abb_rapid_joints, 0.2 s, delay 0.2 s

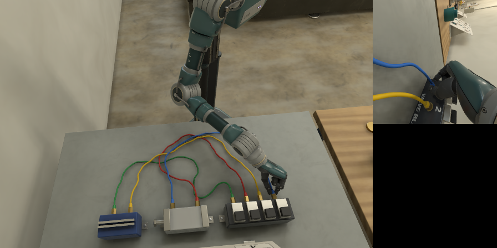R joints 0 27 6 94 -142 42 109, 560 -353 46, 52 -45 -73, 67 74 1, 0, tips 17 36 124, 16 57 126, 6 45 63, -10 43 55, -22 42 51. Torso joints 842. Base. Camera 535 -727 910, -40 35 -85, 70 71 -4
MoveAbsJ [-0.4,27.0,5.9,94.3,-141.7,41.8,109.3], vmax, fine, tool0;
g_MoveTo 0.0;
Set_thumb [16.7,36.2,124.3];
Set_index [15.9,56.6,125.7];
Set_middle [6.4,45.3,62.6];
Set_ring [-9.8,42.7,55.4];
Set_little [-21.7,41.8,50.5];
Set_torso [842.5];
Set_base [0.0,0.0,0.0];

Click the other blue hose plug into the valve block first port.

MoveAbsJ [-1.6,25.8,6.4,96.1,-143.8,42.0,110.2], vmax, fine, tool0;
g_MoveTo 0.5;
Set_thumb [18.4,64.4,111.4];
Set_index [21.8,28.1,111.9];
Set_ring [-10.0,42.2,55.9];
Set_little [-21.3,41.8,50.5];
Set_base [0.3,-0.2,0.0];
